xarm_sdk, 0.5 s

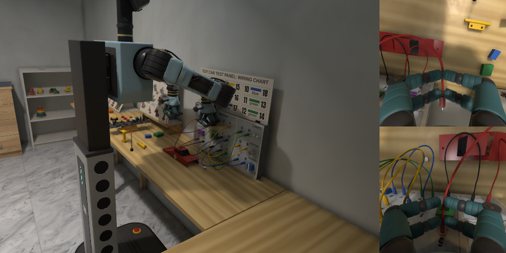R 465 -85 174, 2 -17 -99, -2 99 -17, 3, tips 19 -10 107, 19 9 107, -19 10 107, -19 -10 107. L 373 130 182, 0 0 -100, -13 99 0, 0, tips 19 6 110, 19 -7 110, -19 -9 109, -19 9 109. Base. Camera -374 -1022 593, 57 76 -31, 80 -59 5
right.set_servo_cartesian([464.8, -85.1, 173.6, -170.2, 0.8, -178.9])
right.set_gripper_position(24)
right.move_thumb(18.6, -10.2, 107.5)
right.move_index(18.6, 9.1, 107.1)
right.move_middle(-18.6, 10.1, 106.7)
right.move_ring(-18.6, -9.6, 106.9)
left.set_servo_cartesian([373.2, 130.3, 181.8, -179.8, -0.1, -172.3])
left.set_gripper_position(0)
left.move_thumb(18.6, 6.0, 109.6)
left.move_index(18.6, -7.3, 109.7)
left.move_middle(-18.6, -9.4, 109.0)
left.move_ring(-18.6, 9.0, 108.9)
base.move(0.0, 0.0, 0.0)

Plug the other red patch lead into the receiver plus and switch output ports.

right.set_servo_cartesian([399.5, -89.3, 204.5, -173.7, 0.4, -188.4])
right.set_gripper_position(138)
right.move_thumb(18.6, -17.8, 109.0)
right.move_index(18.6, 17.6, 109.7)
right.move_middle(-18.6, 17.2, 108.9)
right.move_ring(-18.6, -17.4, 109.4)
left.set_servo_cartesian([375.2, 114.1, 183.7, -179.7, -0.2, -173.3])
left.move_thumb(18.6, 2.7, 107.3)
left.move_index(18.6, -3.2, 107.5)
left.move_middle(-18.6, -6.8, 107.6)
left.move_ring(-18.6, 6.9, 107.5)
base.move(0.2, 0.0, 0.0)
